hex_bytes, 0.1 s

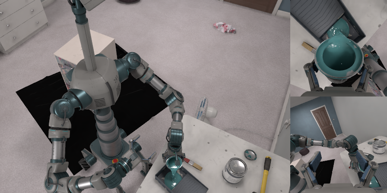R 1 996 530, 67 7 74, 69 30 -66, 96. L 145 1274 578, 0 99 -14, -100 0 -2, 86. Base. Camera 1399, -1 77 63, 100 1 0

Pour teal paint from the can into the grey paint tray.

80080080080080080000080C7F88078007E57FE456800800800
